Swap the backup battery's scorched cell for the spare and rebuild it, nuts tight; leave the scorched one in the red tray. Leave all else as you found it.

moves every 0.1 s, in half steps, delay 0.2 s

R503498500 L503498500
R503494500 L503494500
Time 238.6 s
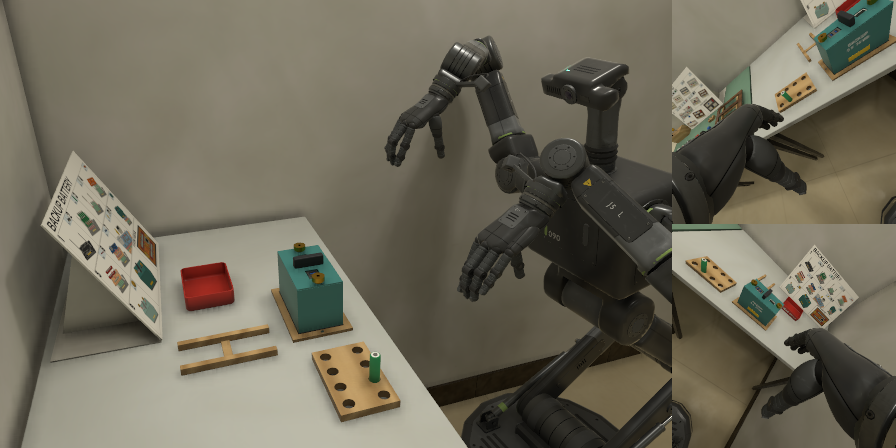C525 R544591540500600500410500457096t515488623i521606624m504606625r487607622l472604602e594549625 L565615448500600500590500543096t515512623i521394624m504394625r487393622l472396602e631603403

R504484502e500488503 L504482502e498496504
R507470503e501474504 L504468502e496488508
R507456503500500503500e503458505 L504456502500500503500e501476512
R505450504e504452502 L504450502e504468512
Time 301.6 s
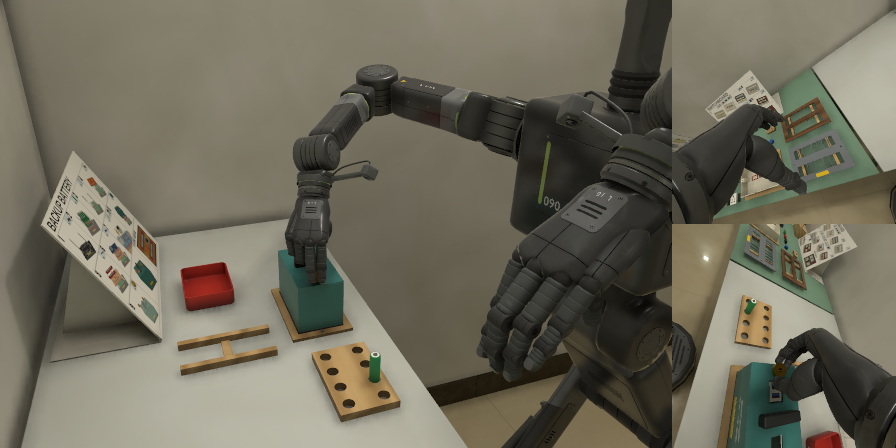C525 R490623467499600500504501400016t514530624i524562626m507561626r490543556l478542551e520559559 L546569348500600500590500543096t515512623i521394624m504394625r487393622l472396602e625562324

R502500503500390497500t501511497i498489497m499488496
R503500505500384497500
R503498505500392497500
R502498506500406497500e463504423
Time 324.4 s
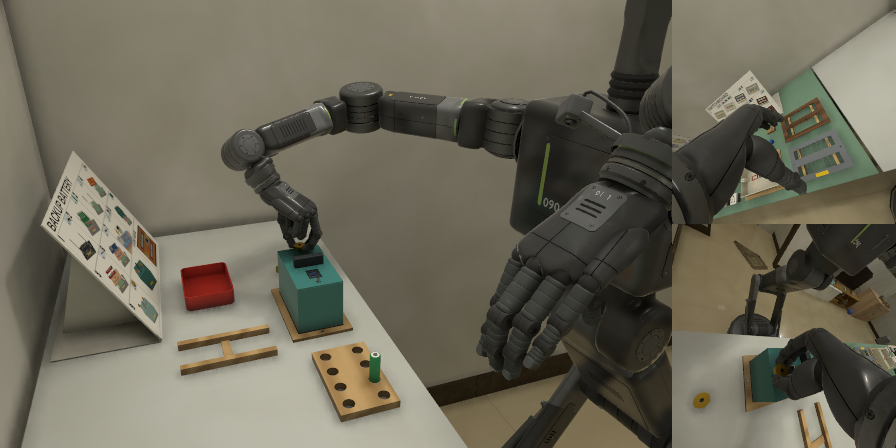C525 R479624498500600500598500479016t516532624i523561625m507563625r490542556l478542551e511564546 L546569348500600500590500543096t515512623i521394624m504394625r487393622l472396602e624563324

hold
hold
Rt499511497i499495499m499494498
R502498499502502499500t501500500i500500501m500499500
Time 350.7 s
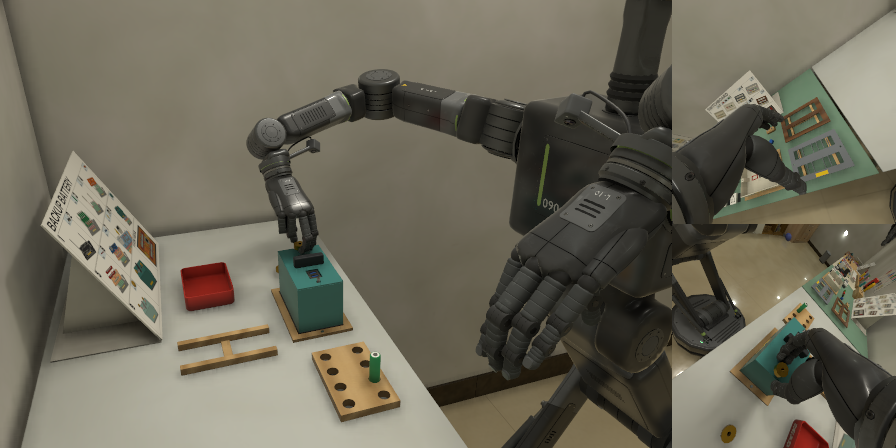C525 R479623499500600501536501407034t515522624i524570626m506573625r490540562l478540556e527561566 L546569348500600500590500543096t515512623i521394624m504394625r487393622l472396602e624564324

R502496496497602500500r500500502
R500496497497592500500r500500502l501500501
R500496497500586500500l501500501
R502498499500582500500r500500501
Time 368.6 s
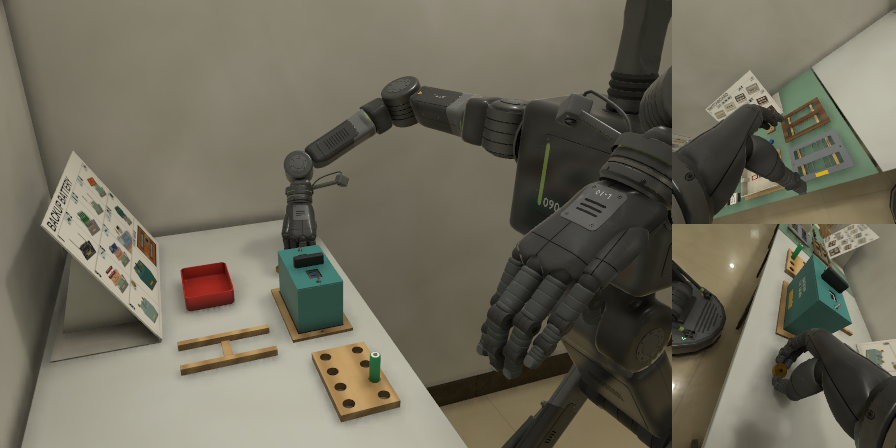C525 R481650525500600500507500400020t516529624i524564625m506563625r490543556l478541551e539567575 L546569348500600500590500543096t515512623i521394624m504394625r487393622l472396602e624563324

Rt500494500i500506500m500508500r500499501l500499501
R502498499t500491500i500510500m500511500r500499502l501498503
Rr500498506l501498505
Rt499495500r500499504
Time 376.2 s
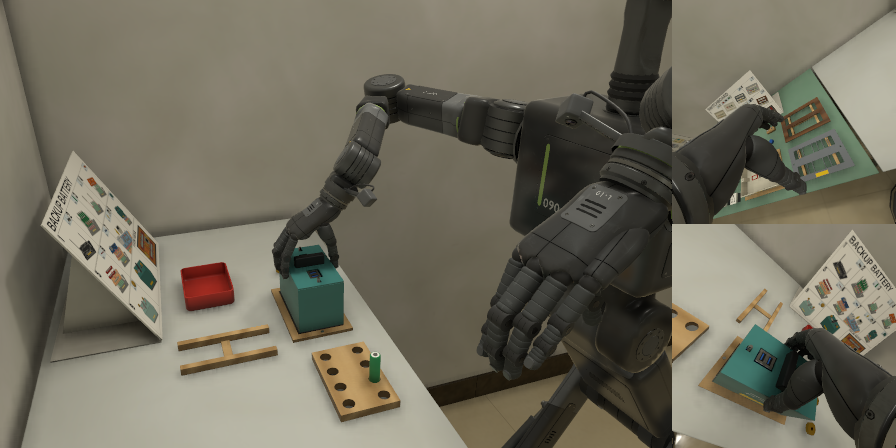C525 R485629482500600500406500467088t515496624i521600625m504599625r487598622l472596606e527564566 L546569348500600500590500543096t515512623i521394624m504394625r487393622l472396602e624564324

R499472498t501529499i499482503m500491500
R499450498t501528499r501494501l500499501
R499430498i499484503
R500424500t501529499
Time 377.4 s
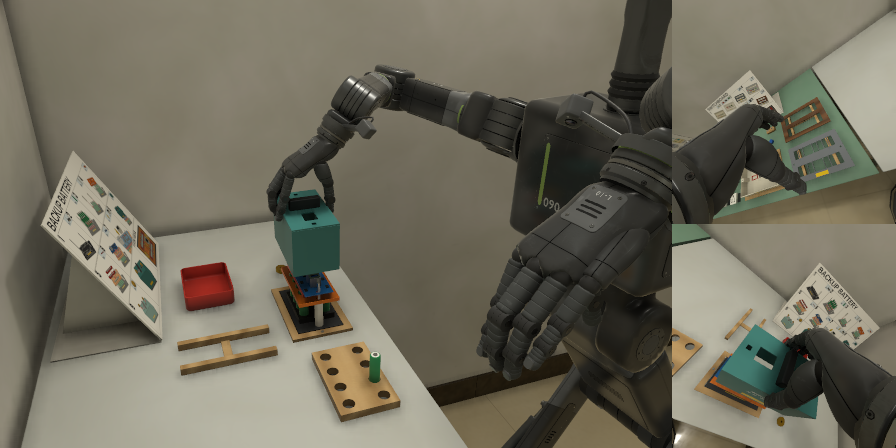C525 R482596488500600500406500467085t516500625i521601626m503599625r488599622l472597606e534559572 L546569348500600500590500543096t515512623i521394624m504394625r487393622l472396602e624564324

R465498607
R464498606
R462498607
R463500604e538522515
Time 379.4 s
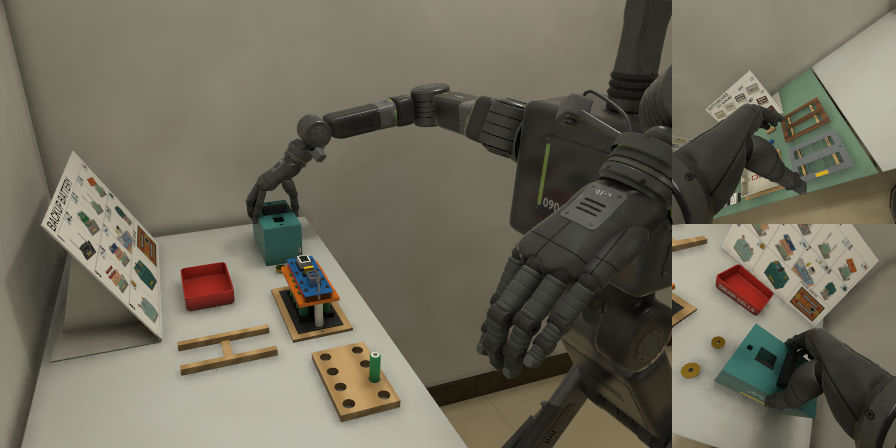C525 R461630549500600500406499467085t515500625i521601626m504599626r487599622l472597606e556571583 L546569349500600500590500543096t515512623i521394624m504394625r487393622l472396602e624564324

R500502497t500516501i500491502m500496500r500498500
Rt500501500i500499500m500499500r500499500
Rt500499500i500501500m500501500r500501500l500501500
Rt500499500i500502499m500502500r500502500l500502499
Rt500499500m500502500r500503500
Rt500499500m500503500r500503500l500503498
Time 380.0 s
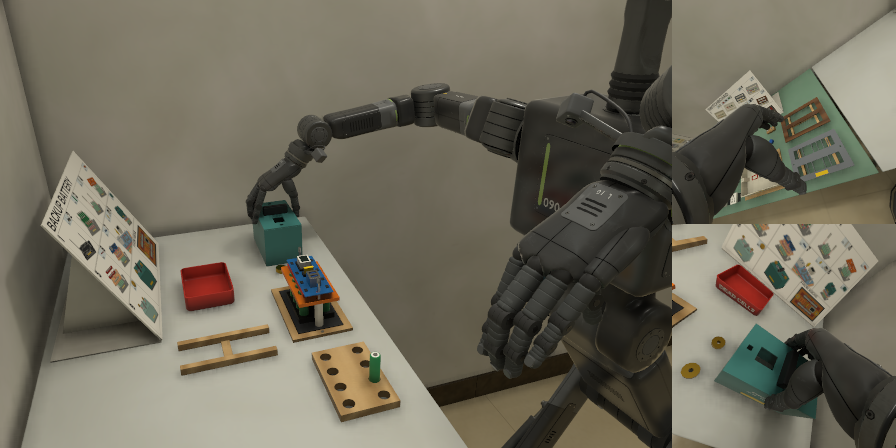C525 R461631549500600500406499467089t514497624i521602625m504600626r487600622l472597606e556571583 L546569349500600500590500543096t515512623i521394624m504394625r487393622l472396602e624564324

Rt501492499i500501500m500505500r500505500l500507496
Rt501492499i500502500
Ri500502500
Rt500498499r501501500l499504498
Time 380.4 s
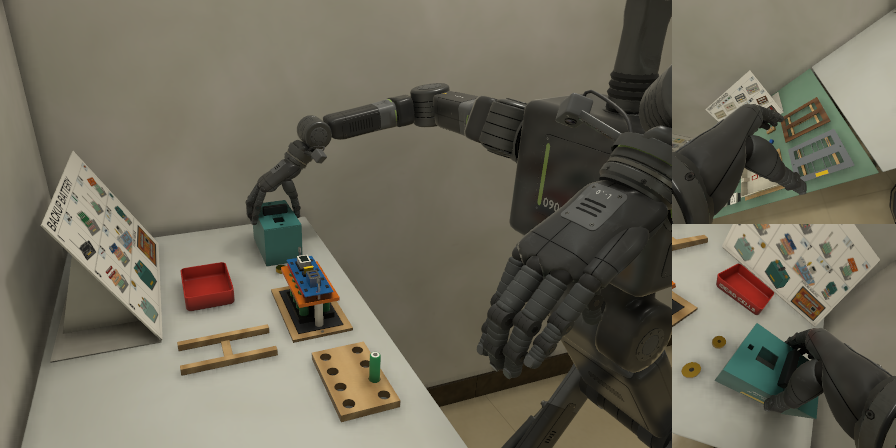C525 R461631549500600500406500467096t515492624i521604625m504604626r487605622l473599605e556571583 L546569349500600500590500543096t515512623i521394624m504394625r487393622l472396602e624564324

Ri500501500
Rt500499500
hold
hold
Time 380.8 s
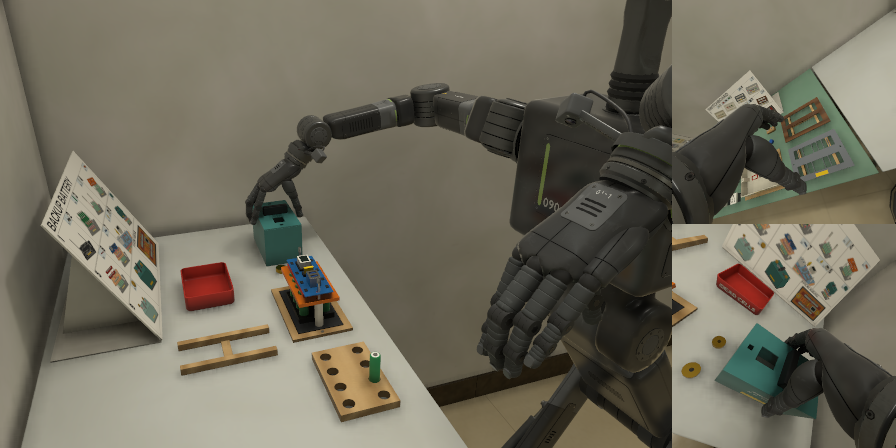C525 R461631549500600500406500467096t515489623i521606624m504606626r488607622l472604603e556571583 L546569349500600500590500543096t515512623i521394624m504394625r487393622l472396602e624564324

hold
hold
hold
Ri501502499
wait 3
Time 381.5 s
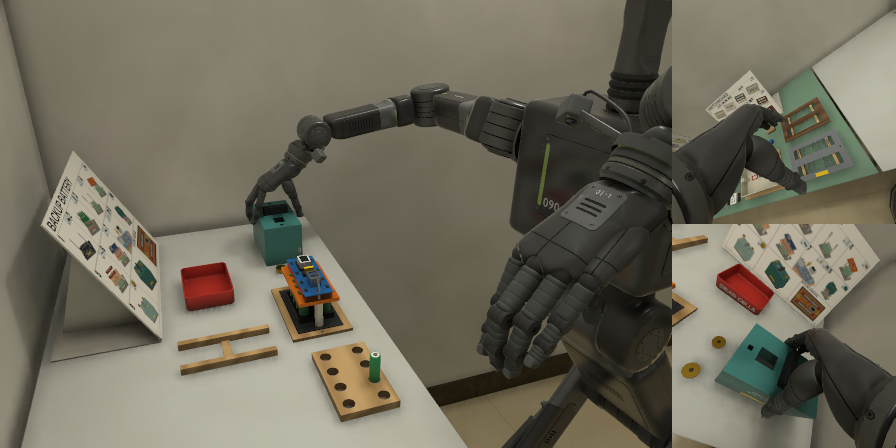C525 R461631549500600500406500467096t515488623i521604625m504606626r488607622l472604602e556571583 L546569349500600500590500543096t515512623i521394624m504394625r487393622l472396602e624564324

Ri500504499
Ri500505498
Ri500503499
Ri499500500
Ri500498501
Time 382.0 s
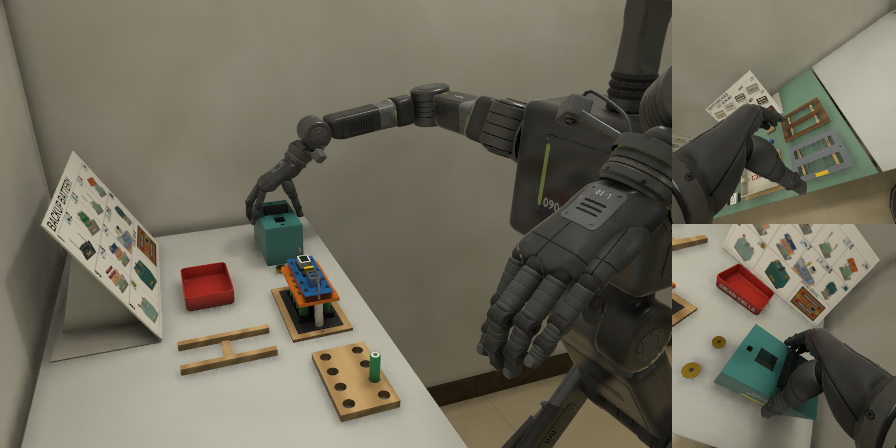C525 R461631549500600500406500467096t515488623i521607624m504606626r488607622l472604602e556571583 L546569349500600500590500543096t515512623i521394624m504394625r487393622l472396602e624564324

hold
hold
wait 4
R500488497
R502470499
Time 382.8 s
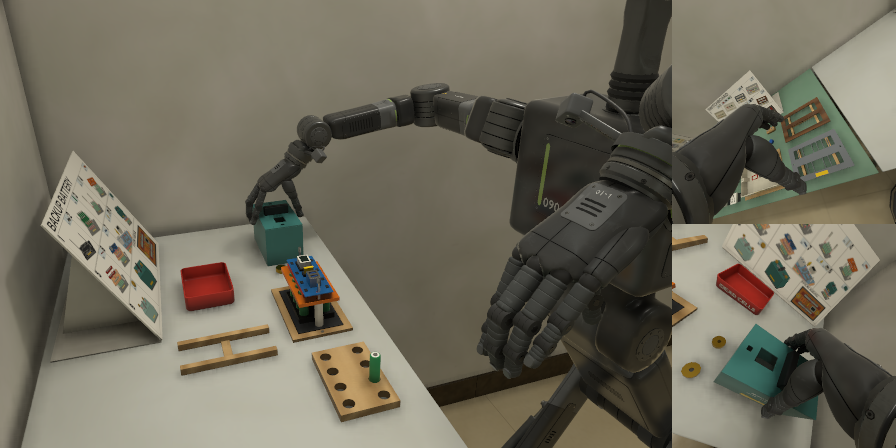C525 R461631549500600500406500467096t515488623i521606624m504606626r488607622l472604602e556571583 L546569349500600500590500543096t515512623i521394624m504394625r487393622l472396602e624564324

R503446493
R507428478
R514430454
R525456424e493500497
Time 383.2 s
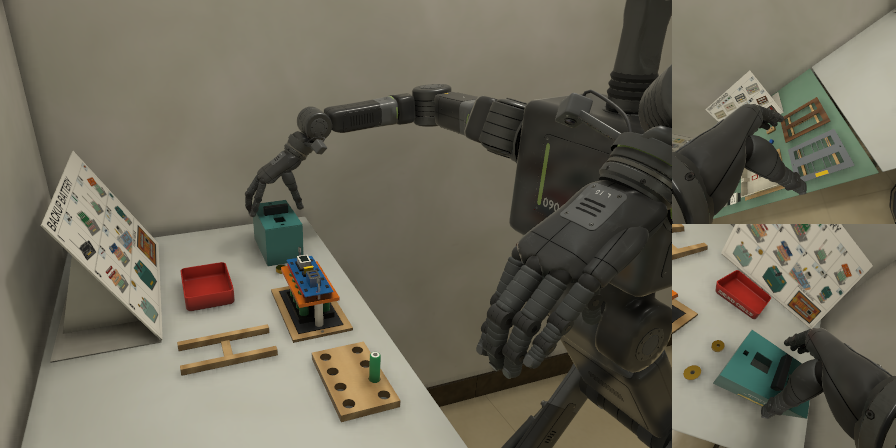C525 R462622547500600500406500467096t515488623i521606624m504606626r488607622l472604602e557571584 L546569349500600500590500543096t515512623i521394624m504394625r487393622l472396602e624564324

R533482401e487500495
R537496392e481496494
R537498392e470490489
R538500393
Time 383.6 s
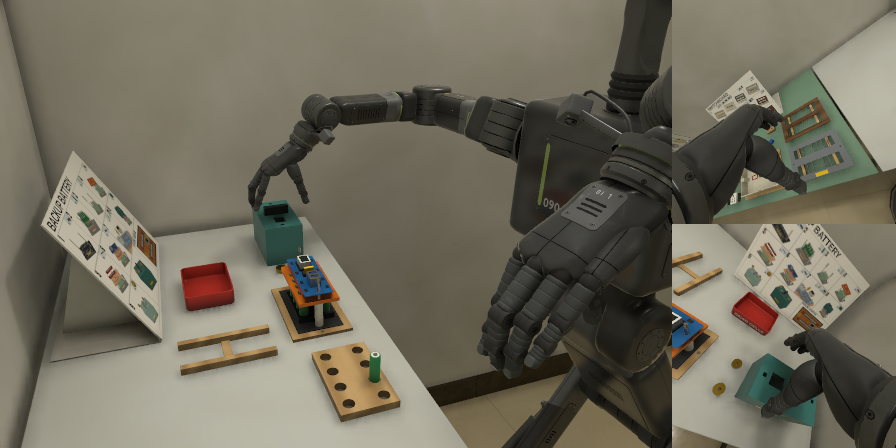C525 R468616530500600500406500467096t515488623i521606624m504606626r488607622l472604602e555570583 L546569348500600500590500543096t515512623i521394624m504394625r487393622l472396602e624564324

R537500392
R537500392
R535500393
R534504398
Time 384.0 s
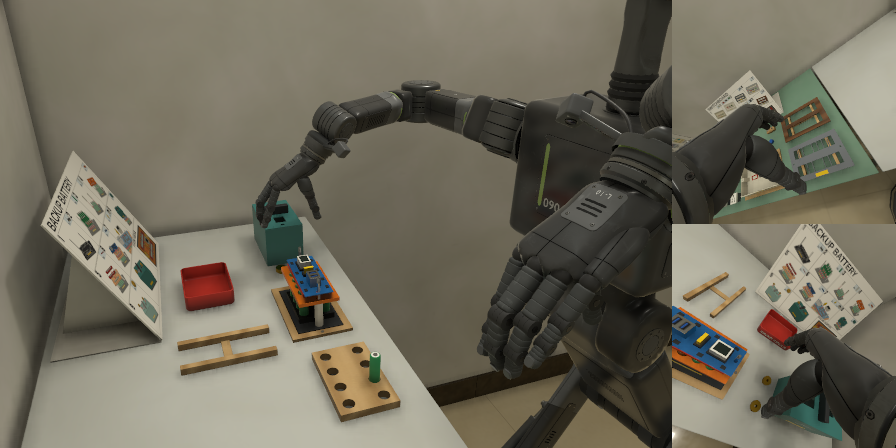C525 R475616508500600500406500467096t515488623i521606624m504606626r488607622l472604602e546567579 L546569348500600500590500543096t515512623i521394624m504394625r487393622l472396602e624564324

R533508404
R529510419e443474457
R523508435
R515506455
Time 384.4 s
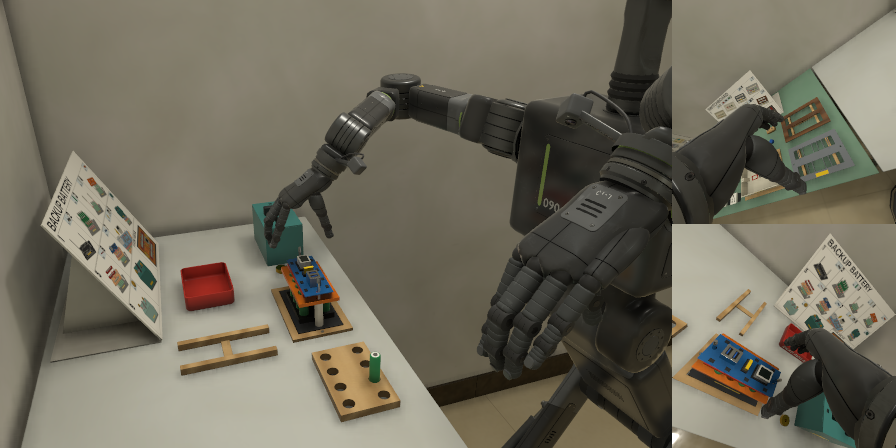C525 R482618488500600500406500467096t515488623i521606624m504606626r488607622l472604602e533562571 L546569348500600500590500543096t515512623i521394624m504394625r487393622l472396602e624564324

R512506472
hold
R503498498
hold
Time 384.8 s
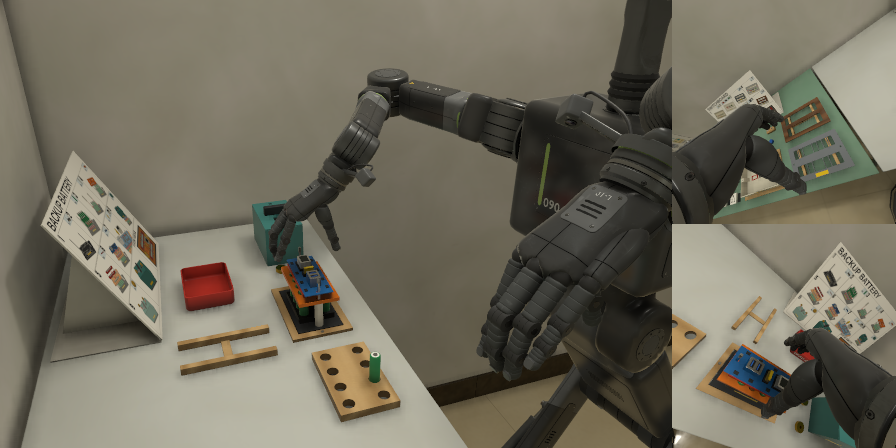C525 R484619482500600500406500467096t515488623i521606624m504606626r488607622l472604602e527560566 L546569348500600500590500543096t515512623i521394624m504394625r487393622l472396602e624564324

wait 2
R500512500t500501500i500499500r500499500
R501530502500502500500
R504546502
R503554500
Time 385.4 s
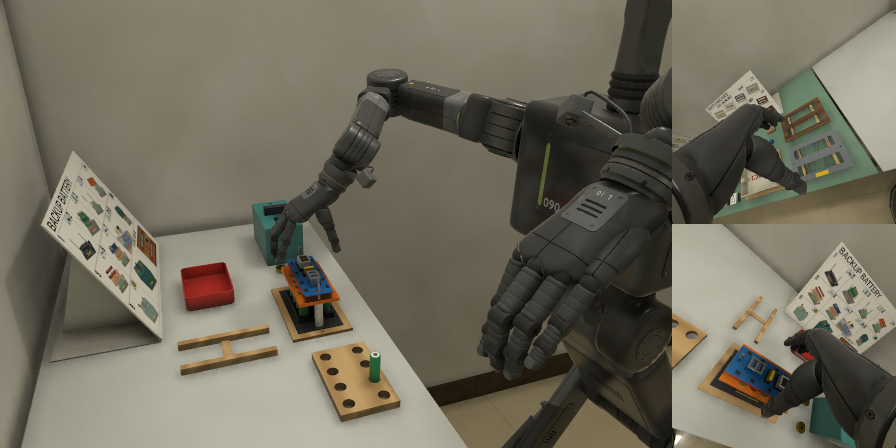C525 R484622482500600500405500467096t515489623i521604625m504606626r488606622l472604602e527561566 L546569348500600500590500543096t515512623i521394624m504394625r487393622l472396602e624564324

R503554500
R503548500
R500536500
R500524500
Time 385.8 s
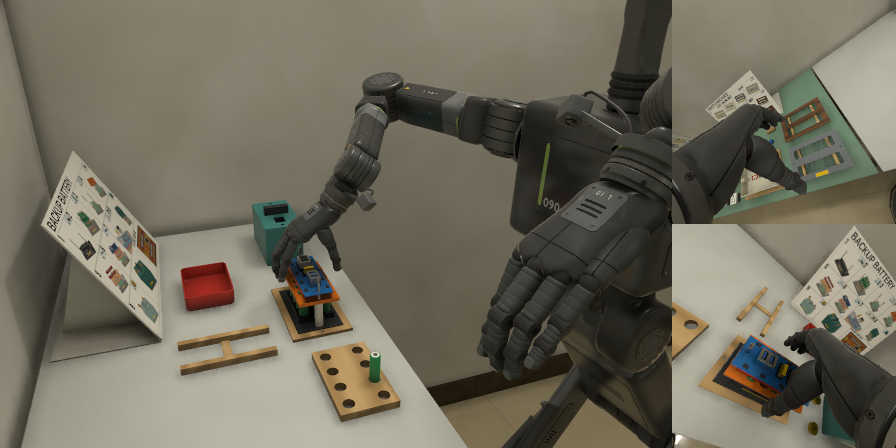C525 R485633482500600500405500468096t515489623i521604624m504606626r488606622l472604602e526563565 L546569348500600500590500543096t515512623i521394624m504394625r487393622l472396602e624564324

R500512500
hold
hold
hold
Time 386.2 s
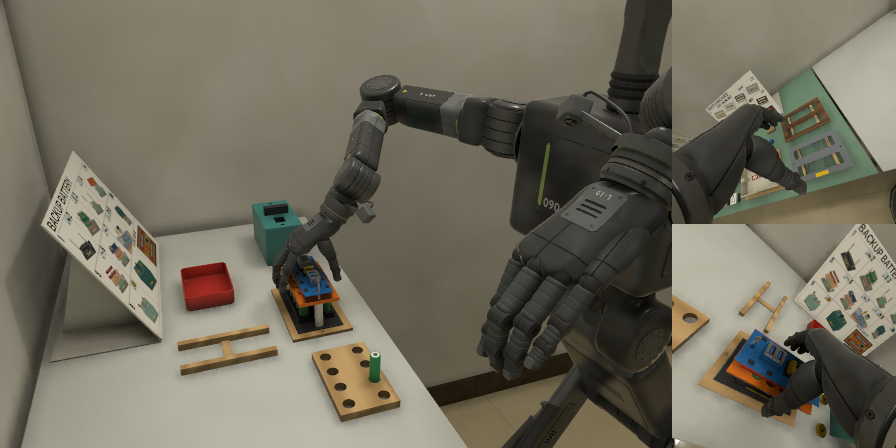C525 R485636482500600500405500468096t515489623i521604624m504606626r488606622l472604602e525564564 L546569348500600500590500543096t515512623i521394624m504394625r487393622l472396602e624564324

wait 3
Rt500508501i500493501m500497499r500498500l500498501
Rt500514501i500487501m500492499r500492500l500494503
Rt500511501i500487501m500489500r500489500l500492504
Rt499506500i500495500m500487500r500489500
Rt499501500i499500500m500495500r500496500l501495502
Ri500501500m500495500r500496500l501495502
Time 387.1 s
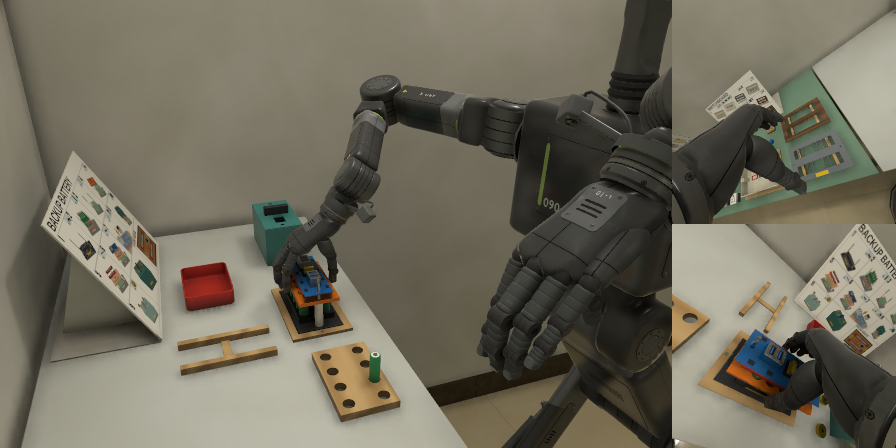C525 R485636482500600500405500468079t516500624i521593625m504596625r488596622l472597606e525564564 L546569348500600500590500543096t515512623i521394624m504394625r487393622l472396602e624564324

Rt500510501i500496500m500499500r500494500l500494502
Rt501521500i500490501m500496500
Rt501530499i499486501m500494500r500498500
Rt501530498i499486501m500493500r500497500
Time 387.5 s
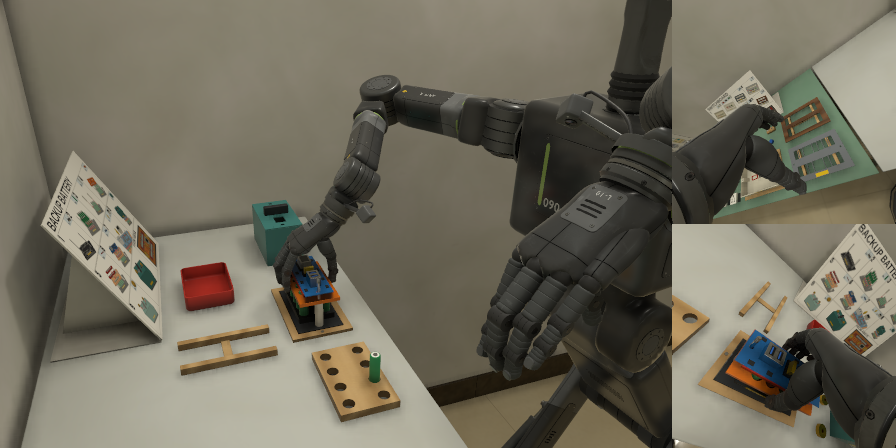C525 R485636482500600500405500468077t515501624i521592625m504593625r488592622l472591608e525564564 L546569348500600500590500543096t515512623i521394624m504394625r487393622l472396602e624564324

R503496500i500485500
R500482500t501528498m501492500
R500466500
R500454500
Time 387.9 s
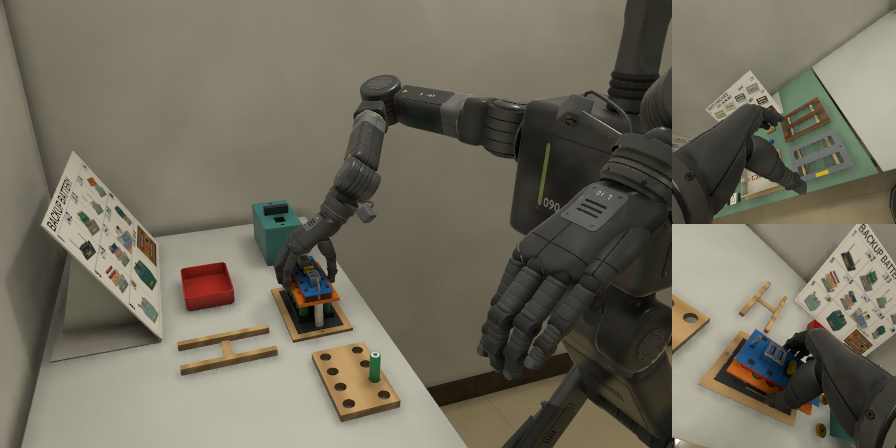C525 R485636482500600500405500468075t516503625i521592626m504593625r488593622l472589609e525564564 L546569348500600500590500543096t515512623i521394624m504394625r487393622l472396602e624564324

R500452500
R500450500e505482504 Le499500498
R499448498
R497446495
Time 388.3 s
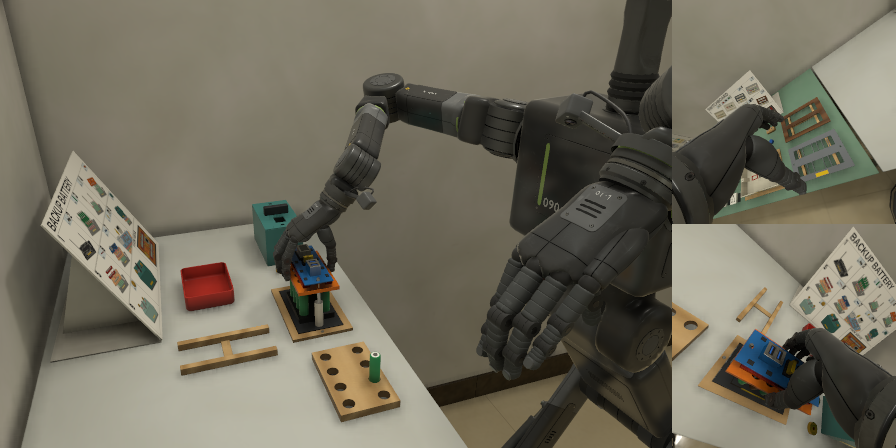C525 R485628482500600500405500468075t516503625i521592626m504593626r488593622l472589609e527562566 L546569348500600500590500543096t515512623i521394624m504394625r487393622l472396602e624564324

R491448487
R472462466
R455478449
R443490435
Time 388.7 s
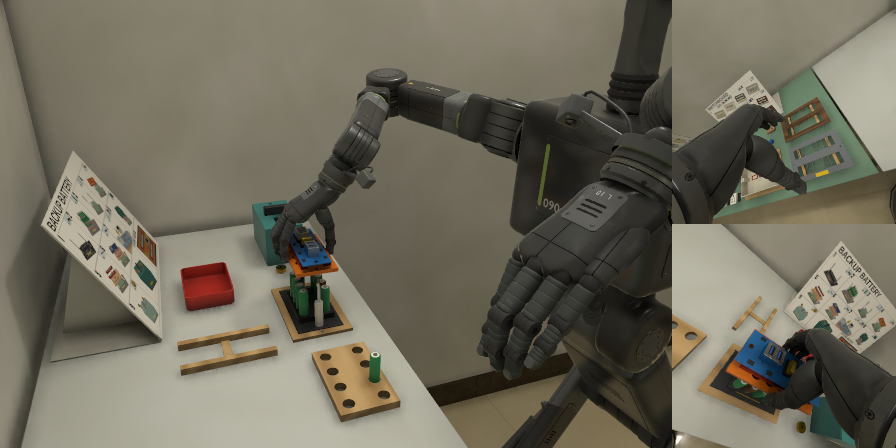C525 R483617480500600500405500468075t516503625i521592625m504593626r488593622l472589609e525558564 L546569348500600500590500543096t515512623i521394624m504394625r487393622l472396602e624564324

R439494430
R439498430500500500500e450478425
R440498432
R441502434
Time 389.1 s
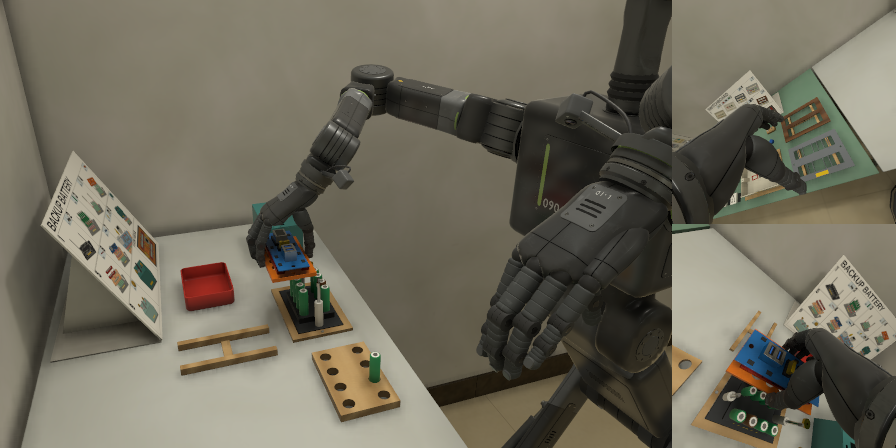C525 R471616467501600500405501468075t516503625i521592625m504593626r488593622l472589609e514555549 L546569348500600500590500543096t515512623i521394624m504394625r487393622l472396602e624564324

R444512434
R451532444
R462554456
R476574476e483528458
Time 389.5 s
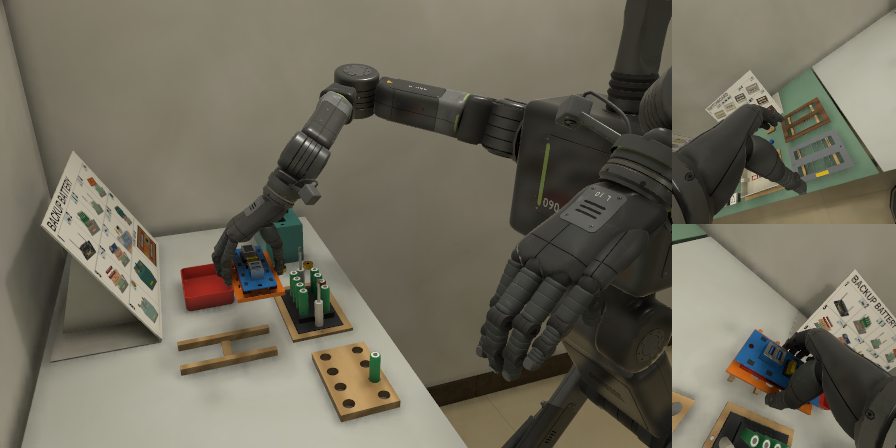C525 R459618453501600500405501468075t516503625i521592625m504593626r488593622l472589609e506555534 L546569348500600500590500543096t515512623i521394624m504394625r487393622l472396602e624564324

R489582488
R497582500
R502576503
R502562503
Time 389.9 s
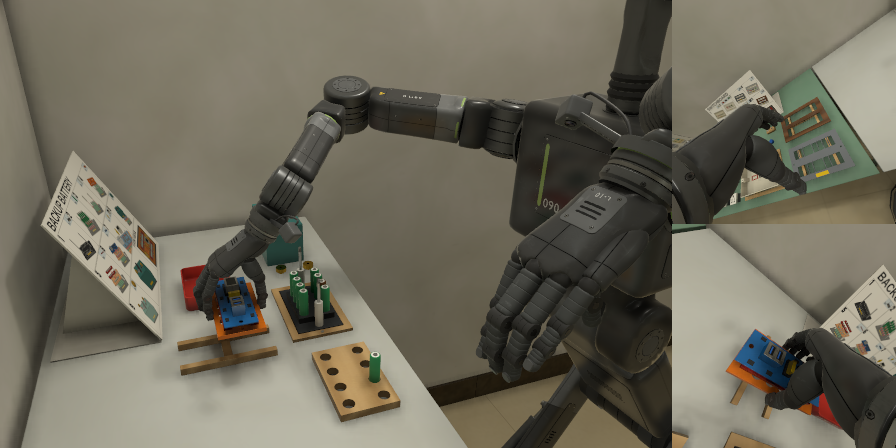C525 R455634447501600500405501467075t516503625i521592625m504593626r488593622l472589609e503562527 L546569348500600500590500543096t515512623i521394624m504394625r487393622l472396602e624564324

R501550502
R501532502
R501522502
R501508502
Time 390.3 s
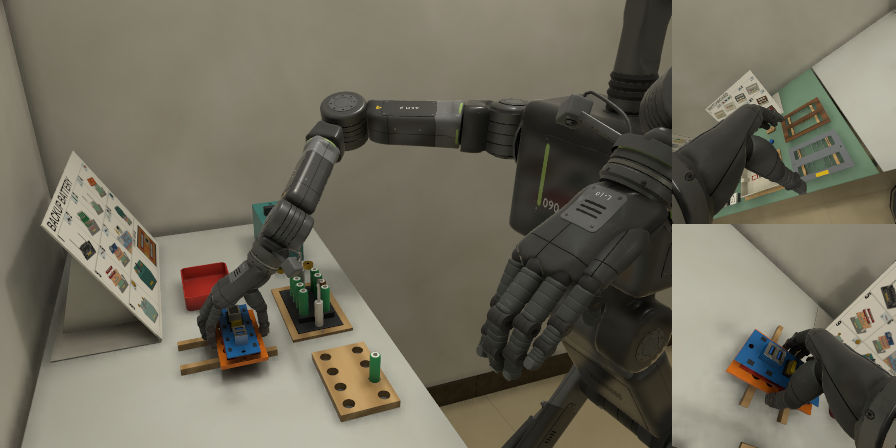C525 R454646448500600500405500468075t516503625i521592625m504593626r488593622l472589609e503568525 L546569348500600500590500543096t515512623i521394624m504394625r487393622l472396602e624564324

hold
R502502503
hold
R501498502
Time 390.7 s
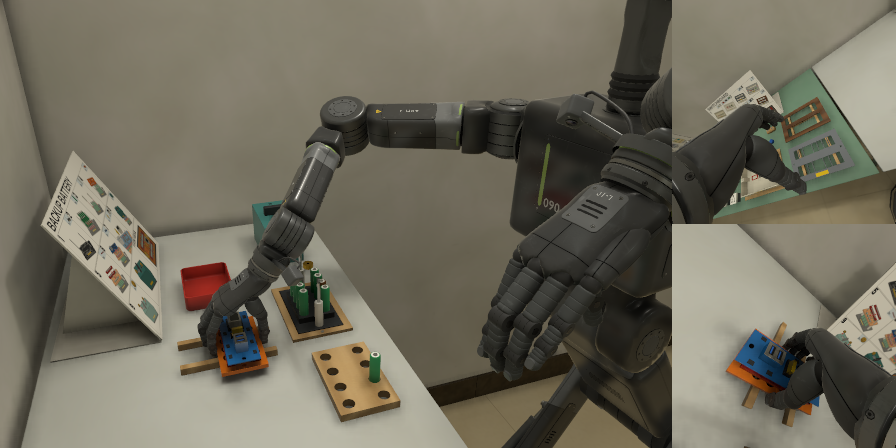C525 R454648447500600500405500468075t516503625i521592625m504593626r488593622l472589609e503569525 L546569348500600500590500543096t515512623i521394624m504394625r487393622l472396602e624564324

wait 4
R501496502
hold
hold
hold
R501498502t500518500i499490501m499495500r501497500
R502502503t500504500i500498500m500499500r500499500
Rt500499500i500501500m500501500r500501500l500501500
R502502503t500499500i500501500m501501500r500502500l500502500
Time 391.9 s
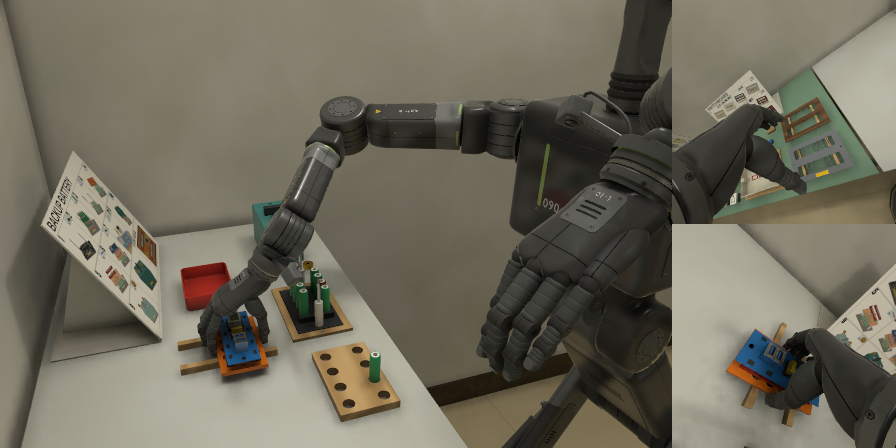C525 R454648447500600500405500468076t516502625i521593625m504593626r488593622l472589609e503569525 L546569348500600500590500543096t515512623i521394624m504394625r487393622l472396602e624564324

Rt500498500i500502500m500502500r500502500l500502500
Rt500498500i500502500m500503500r500503500l500502499
Rt500493500i500506500m500507500r500506500l500507497
Rt500489499i500510499m500511500r500508500l500512494
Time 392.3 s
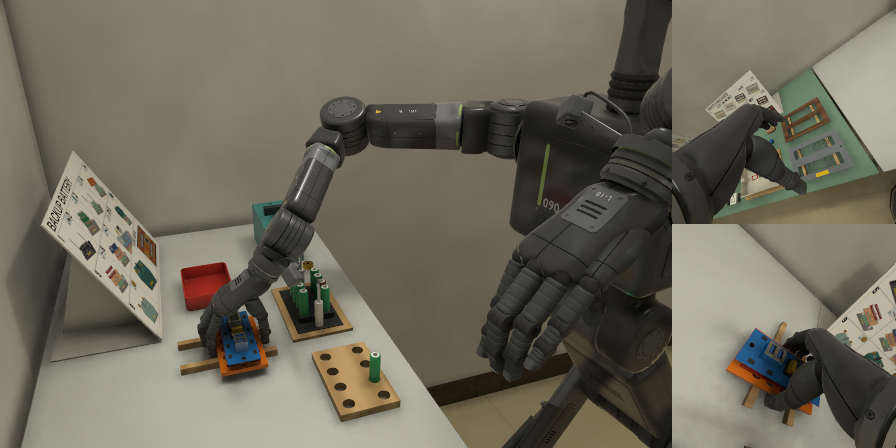C525 R454648448500600500405500468081t516500624i521595625m504596626r488596622l472591609e503569525 L546569348500600500590500543096t515512623i521394624m504394625r487393622l472396602e624564324

Rt500490499r500508500l500510495
Ri500504499r500506500l500508496
hold
hold
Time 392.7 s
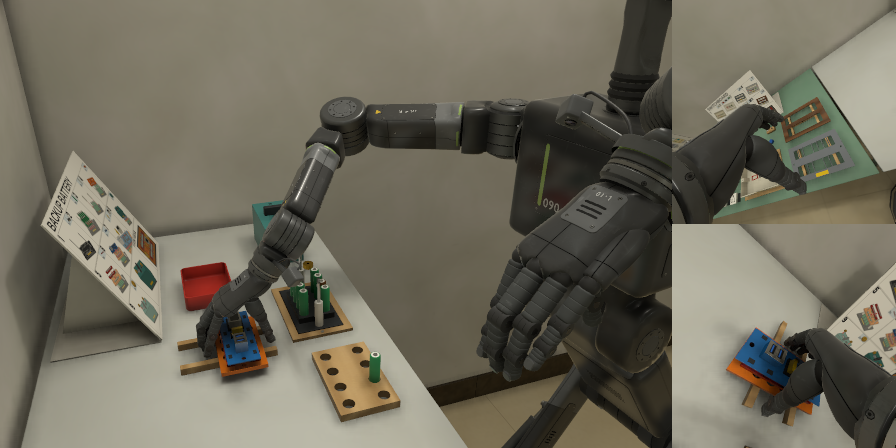C525 R455648448500600500405500468096t516489623i521605624m504606626r488605622l473600605e503569525 L546569348500600500590500543096t515512623i521394624m504394625r487393622l472396602e624564324

hold
Rt499500500
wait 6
R501494502
R501480502
R501462502
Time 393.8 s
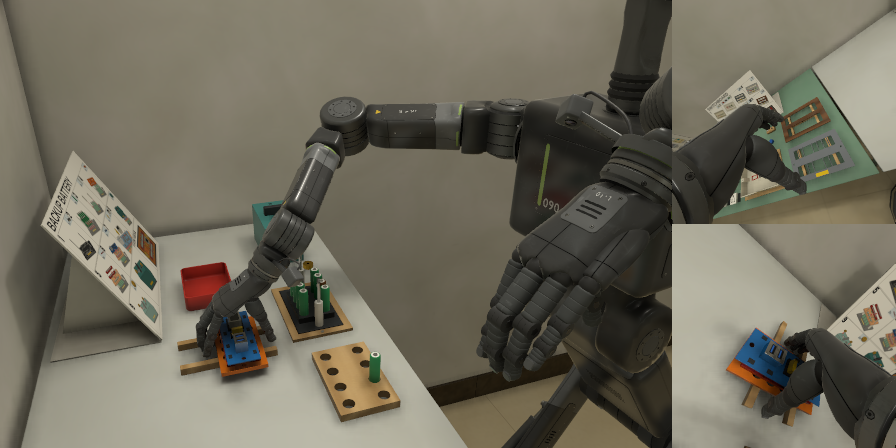C525 R454648448500600500405500468096t515488623i521606624m504606626r488607622l472604602e503569525 L546569348500600500590500543096t515512623i521394624m504394625r487393622l472396602e624564324

R503442500
R503434500
R500434500e502468506
R501444502e503468508
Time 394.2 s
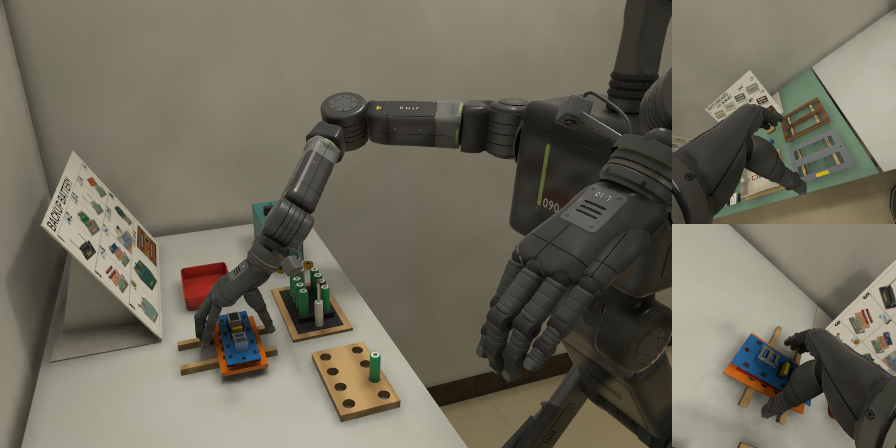C525 R455640448500600500405500468096t515488623i521606624m504607626r488607622l472604602e503565527 L546569348500600500590500543096t515512623i521394624m504394625r487393622l472396602e624564324

R501456502
R501470502
hold
R503494500
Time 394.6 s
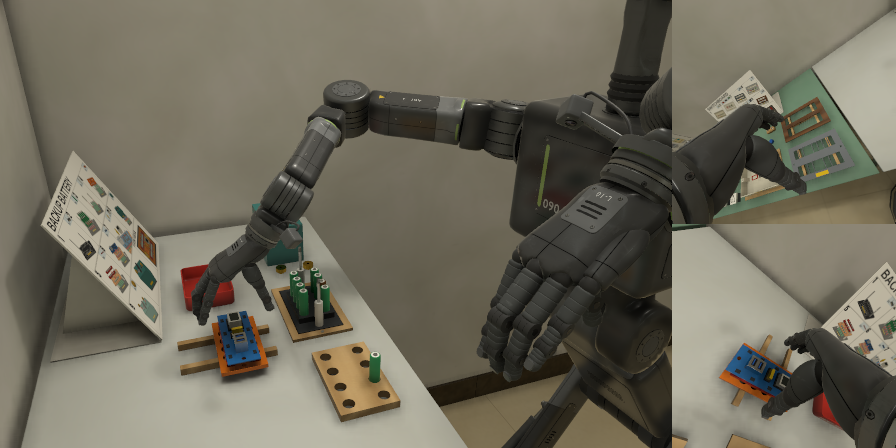C525 R454630448500600500405500468096t515488623i521606624m504607626r488607622l472604602e504560528 L546569348500600500590500543096t515512623i521394624m504394625r487393622l472396602e624564324

R501498502500498500500
hold
R501498502
hold
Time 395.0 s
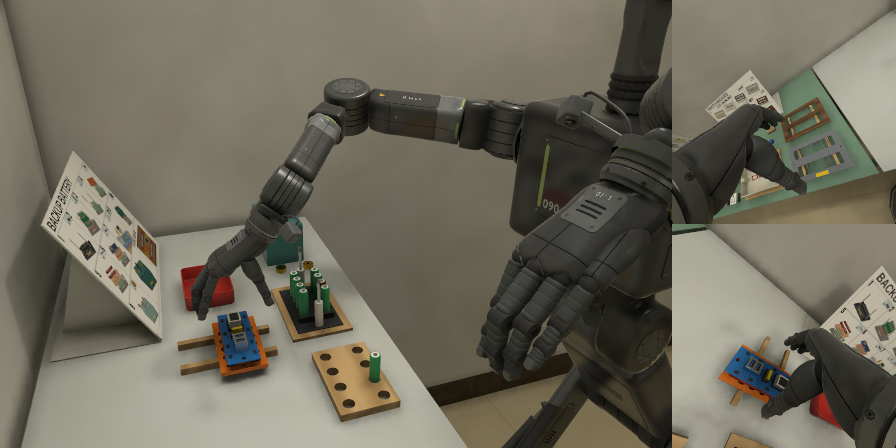C525 R454629448500600500406500467096t515488623i521606624m504607626r488607622l472604602e504560528 L546569348500600500590500543096t515512623i521394624m504394625r487393622l472396602e624564324

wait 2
Ri501500500r500484501l500496502
Ri502500500m501500500r500456492l502473506
Rm502500500r501438465l506443491
Rr502453448l507442462
